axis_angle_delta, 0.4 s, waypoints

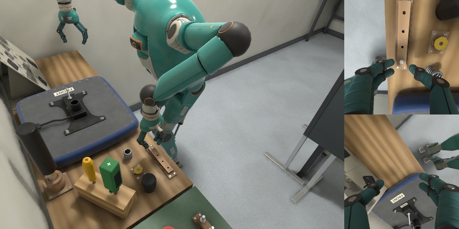R 417 -188 990, 0 -1 -100, -89 46 0, 75, tips 0 -47 145, 12 46 147, -12 46 146. L 297 443 818, 1 0 -100, 99 13 0, 30, tips 0 24 146, 12 -23 147, -12 -23 146. Base. Camera 535 989 1523, -37 -63 -68, -88 48 4

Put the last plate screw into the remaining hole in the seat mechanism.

right position: 0.0 0.0 0.0; gripper: 7.5; thumb: 0.0 -0.1 0.0; index: 0.0 0.0 0.0; middle: 0.0 0.1 0.0
left position: 0.0 -0.1 -2.0; rotation: -0.28 0.22 0.93 0.1; gripper: 1.5; thumb: 0.0 -0.8 0.0; index: 0.0 0.8 0.0; middle: 0.0 0.8 0.0
